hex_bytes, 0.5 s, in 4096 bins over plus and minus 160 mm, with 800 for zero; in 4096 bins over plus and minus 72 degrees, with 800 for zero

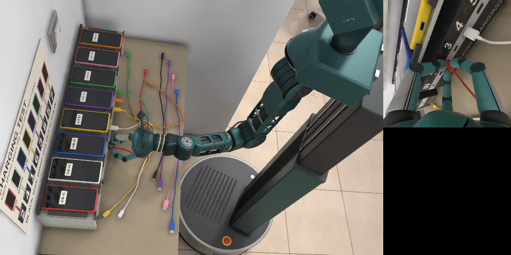R -73 1158 537, -84 54 7, 53 84 -5, 14, tips 0 -12 150, 14 8 152, -15 8 151. Base. Camera 1228, 15 87 47, 99 -17 0

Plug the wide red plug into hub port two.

7FF82A7CD8007F47F8DC28007E481582581180F7E8809808800800800
